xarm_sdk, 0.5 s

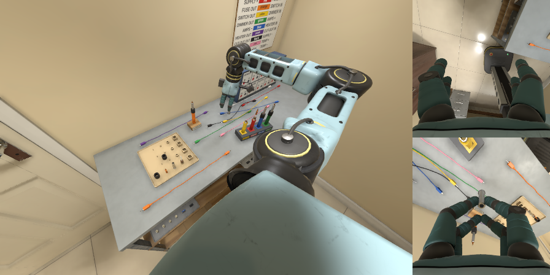R 359 -541 218, 9 3 -100, -37 93 0, 6, tips 19 -10 131, 19 12 131, -19 6 129, -19 -7 129. L 390 269 328, 0 0 -100, 0 -100 0, 112, tips 19 66 131, 19 -66 131, -19 -66 131, -19 66 131. Base. Head -52 50. Camera 100 -62 618, 40 -51 -76, -78 -62 0
right.set_servo_cartesian([359.0, -540.6, 218.0, -179.9, 5.3, -158.6])
right.set_gripper_position(45)
right.move_thumb(18.6, -10.3, 131.0)
right.move_index(18.6, 11.9, 130.8)
right.move_middle(-18.6, 5.6, 128.7)
right.move_ring(-18.6, -6.6, 128.5)
left.set_servo_cartesian([390.5, 268.7, 327.6, 180.0, 0.2, 0.0])
left.set_gripper_position(850)
left.move_thumb(18.6, 66.1, 131.0)
left.move_index(18.6, -66.1, 131.0)
left.move_middle(-18.6, -66.1, 131.0)
left.move_ring(-18.6, 66.1, 131.0)
base.move(0.0, 0.0, 0.0)
head.move(-51.6, 49.5)

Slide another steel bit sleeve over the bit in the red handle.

right.set_servo_cartesian([280.8, -632.5, 239.4, -179.9, 4.8, -158.6])
right.set_gripper_position(0)
right.move_thumb(18.6, -1.8, 127.8)
right.move_index(18.6, -2.2, 124.8)
right.move_middle(-18.6, -0.7, 125.8)
right.move_ring(-18.6, -1.1, 125.7)
left.set_servo_cartesian([390.5, 268.5, 327.6, 180.0, 0.2, 0.0])
base.move(0.0, -0.1, 0.0)
head.move(-51.5, 49.5)
